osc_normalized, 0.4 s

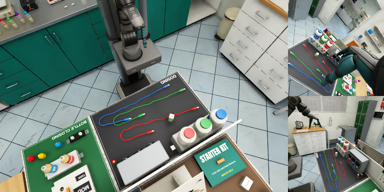R 399 -53 458, 0 0 -100, 100 0 0, 61, tips 13 -11 103, 13 89 104, 5 37 62. Base. Camera 849 -216 899, -43 14 -89, 43 90 -6

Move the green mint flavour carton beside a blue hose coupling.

[0.002, 0.005, 0.000, 0.000, 0.000, 0.000, -0.50, 0.000, 0.000, 0.000, 0.000, 0.000, 0.000, 0.000, 0.000, 0.000, 0.041, 0.544, 0.000]
